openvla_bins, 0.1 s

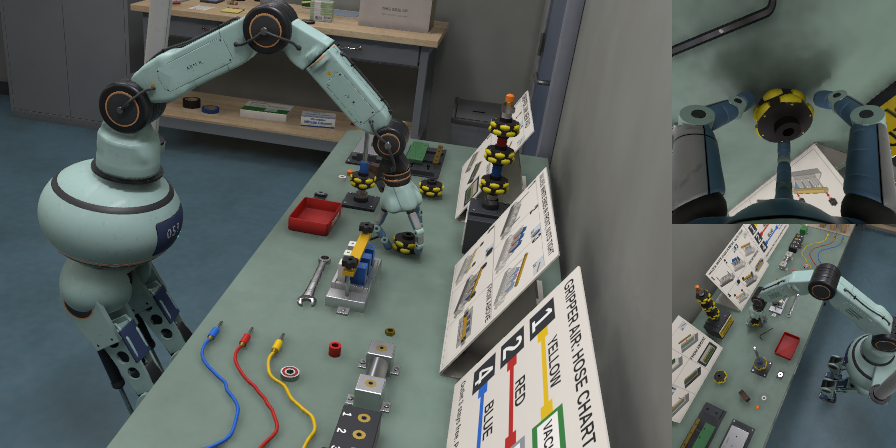R 165 41 1685, 18 90 40, 98 -13 -15, 75, tips 0 -45 147, 40 23 147, -39 23 146. Base. Camera 755, 8 -91 -42

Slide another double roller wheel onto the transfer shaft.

128 128 128 128 128 128 119 128 129 128 127 128 128 130 127 128 128 128 128
